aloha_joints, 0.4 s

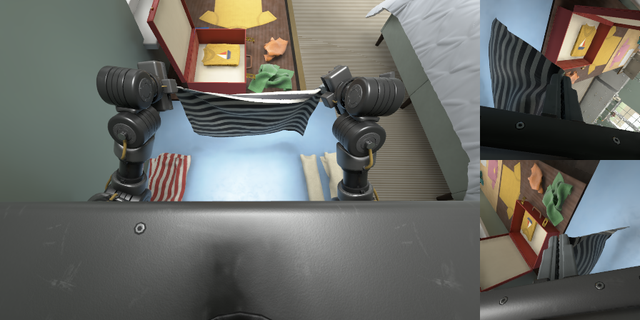R joints 15 8 -11 136 16 -101 -127, 528 -245 1182, 75 5 -66, -52 -57 -63, 2. L joints 19 9 -20 133 15 -106 -78, 532 194 1183, 70 -10 -71, 72 8 69, 2. Torso joints 945. Base. Head 0 66. Camera 110 0 1617, 41 0 -91, 0 -100 0
[0.340, 0.149, -0.350, 2.328, 0.266, -1.843, -1.369, 0.02, 0.255, 0.144, -0.197, 2.373, 0.285, -1.765, -2.218, 0.01, 0.945, 0.000, 0.000, 0.000, -0.002, 1.153]

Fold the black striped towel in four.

[0.325, 0.140, -0.338, 2.305, 0.284, -1.844, -1.400, 0.00, 0.247, 0.129, -0.186, 2.342, 0.323, -1.785, -2.351, 0.01, 0.945, 0.000, 0.000, 0.000, -0.002, 1.153]
